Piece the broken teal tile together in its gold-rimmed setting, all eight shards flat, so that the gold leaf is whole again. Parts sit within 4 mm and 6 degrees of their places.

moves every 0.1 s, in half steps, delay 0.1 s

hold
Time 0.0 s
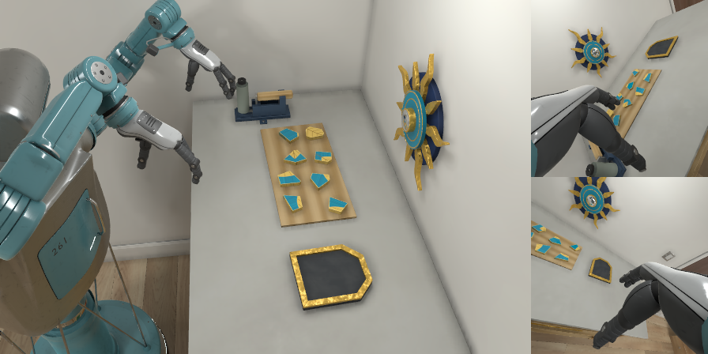C544 R449661423500600500597500474096t515488623i521606624m504606625e407621358 L458682522500600500403500526096t515512623i524395624m506394625e392683560

hold
Li501500500
Li502500500m501500500
Lm502500500
hold
Li501500500
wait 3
L501500502
L505500504499498498500
L512500509497496500500
L518500517496494498500e506510498
L526502525495494496500e510516497
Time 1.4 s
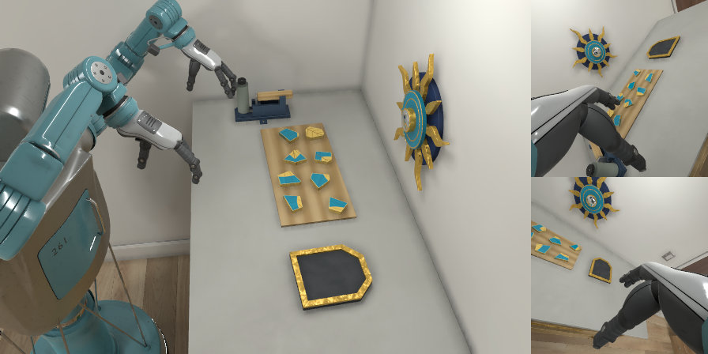C544 R449660423500600500597500474096t515488623i521606624m504606625e407621358 L459682523500600498403500524096t515512623i524395624m506394625e393684560

L533504531494492495500e512520496
L539508536494488495500e516520495
L544508539494486495500e521520494
L548514544493486498500e527520493
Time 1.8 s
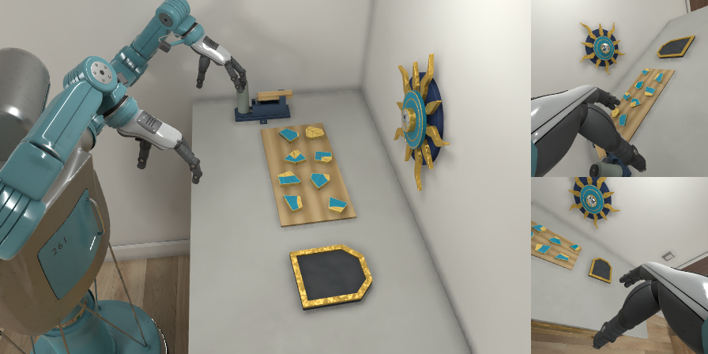C544 R449661423500600500597500474096t515488623i521606624m504606625e407621358 L466683529503600494402504518096t515512623i524395624m506394625e395687559

L552516546496486498500e527518493
L553522548496486498500e530520490
L555524547497486500500e530518490
L553526545500486500500e530514490
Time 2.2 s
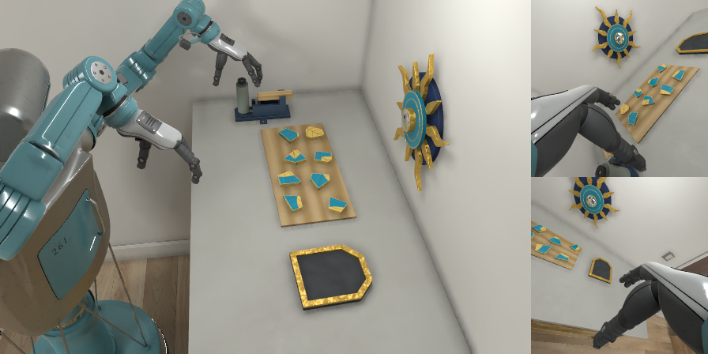C544 R449660423500600500597500474096t515488623i521606624m504606625e407621358 L478687540505599490400506507096t515512623i524395624m506394625e402691557

L551528542503486500500e532512489
L550528540504486502500e533510488
L546528538505488504500e533506488
L541526535505490504500e532504489
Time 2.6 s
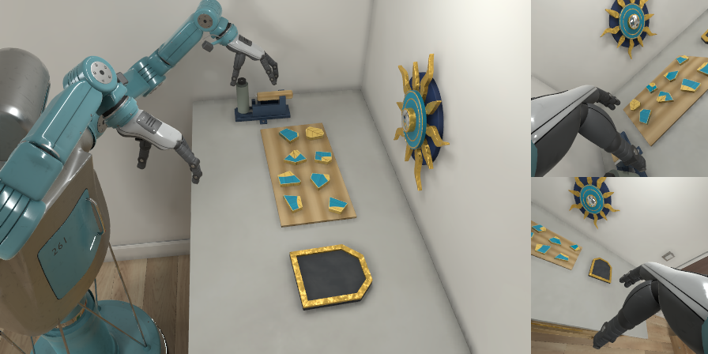C544 R449660423500600500597500474096t515488623i521606624m504606625e407621358 L488693548505600491400505498096t515512623i524395624m506394625e408693555

L535522531507490502500e526502491
L532518526508490504500e526500491
L527514523508492504500e521498492
L520512520507494502500e517500492
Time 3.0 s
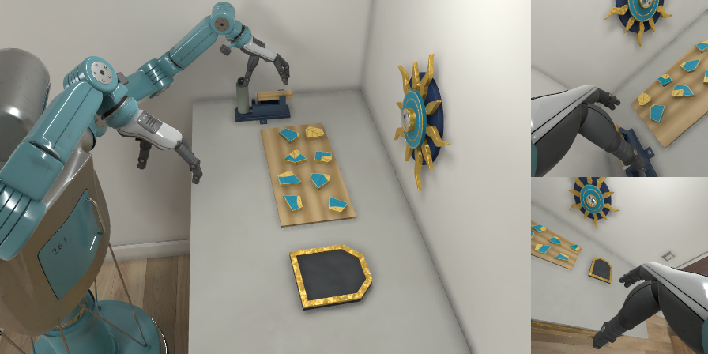C544 R449661423500600500597500474096t515488623i521606624m504606625e407621358 L496698555501600497401501490096t515512623i524395624m506394625e415693553

L514508515504496502500e512502493
L509506508503498500500
L505504504
L501502502501500502500
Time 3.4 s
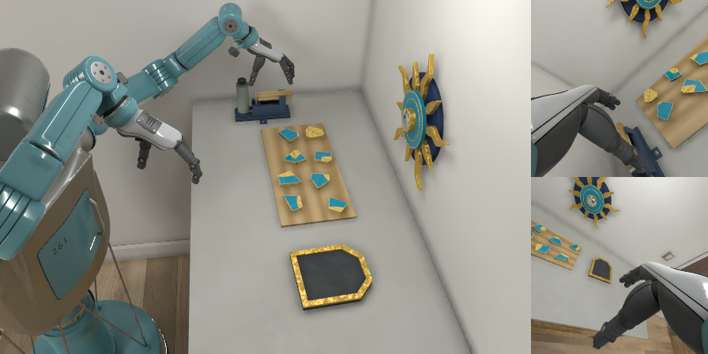C544 R449661423500600500597500474096t515488623i521606624m504606625e407621358 L499699558500600499401500487096t515512623i524395624m506394625e417693552

hold
L500498500
hold
hold
L502498499
